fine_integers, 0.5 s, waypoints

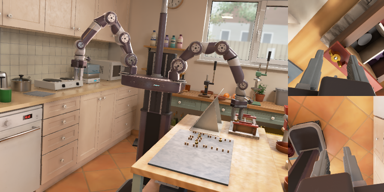R 320 -434 262, 0 0 -100, 0 -100 0, 27. L 11 606 113, 0 -1 -100, -59 81 -1, 44. Base. Camera 1740 576 486, -92 -34 -18, -36 93 10
32042,-43352,26181,-31370,63,-37,2675,1121,60561,11319,9723,-29824,136,4404,0,0,0

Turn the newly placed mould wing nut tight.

32022,-43354,26189,-31369,63,-26,2675,1071,60567,11350,14093,-27998,101,14,-3,-1,0
